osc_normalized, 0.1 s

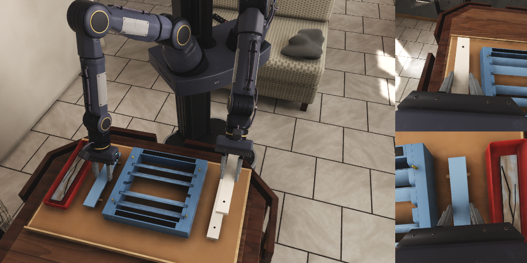R 265 -612 789, 22 -22 -95, -70 -71 0, 39. L 556 -281 897, 47 -46 -75, -70 -71 0, 35. Base. Camera 1010 -652 1749, -58 33 -74, 51 86 -2

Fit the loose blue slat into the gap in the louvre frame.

[0.008, 0.009, 0.138, -0.018, 0.004, 0.014, 0.99, 0.000, 0.000, 0.000, 0.000, 0.000, 0.000, 0.54, 0.000, 0.000, 0.000]
